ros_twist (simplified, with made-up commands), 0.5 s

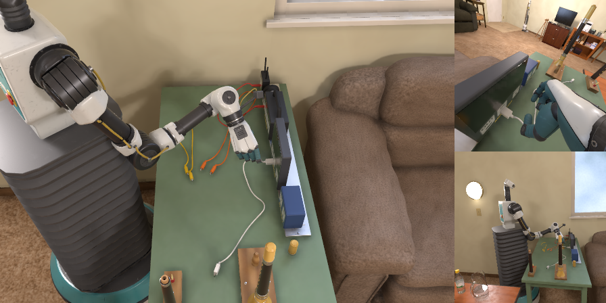R 456 -398 862, 30 -20 -93, -46 -89 4, 16, tips 17 25 106, 17 69 108, 6 43 74, -10 40 66, -21 39 59. Base. Camera -209 -996 1922, 43 48 -76, 76 -65 1

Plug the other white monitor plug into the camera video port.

twist: {linear: {x: -0.069, y: -0.041, z: 0.009}, angular: {x: 0.37, y: 0.78, z: 0.72}}
gripper: {position: 0.017}
thumb: {thumb_x: 0.000, thumb_y: 0.000, thumb_z: 0.000}
index: {index_x: 0.000, index_y: 0.000, index_z: 0.000}
middle: {middle_x: 0.000, middle_y: 0.000, middle_z: 0.000}
ring: {ring_x: 0.000, ring_y: 0.000, ring_z: 0.000}
little: {little_x: 0.000, little_y: 0.000, little_z: 0.000}
cmd_vel: {linear: {x: 0.000, y: 0.000}, angular: {z: 0.000}}
